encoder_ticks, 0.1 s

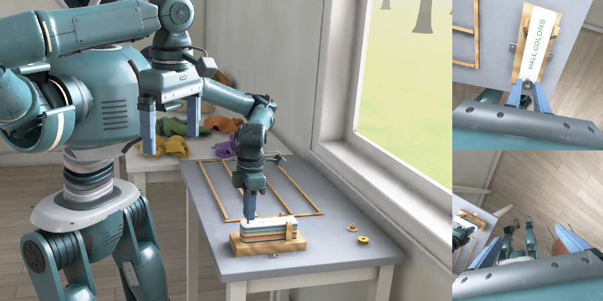R joints 130 45 -100 109 -58 98 -116, 376 -179 412, 0 0 -100, 0 -100 0, 110. L joints 50 54 -69 128 -116 93 113, 332 196 102, 0 0 -100, 70 -71 1, 22. Torso joints 465. Base. Camera 869 -810 668, -49 81 -33, 85 53 3
3526,2565,906,3291,1390,3166,724,110,2619,2666,1259,3505,734,3108,3337,22,465,0,0,2048

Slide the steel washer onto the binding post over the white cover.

3526,2565,906,3291,1390,3166,724,110,2616,2666,1258,3502,730,3104,3335,17,465,0,0,2048
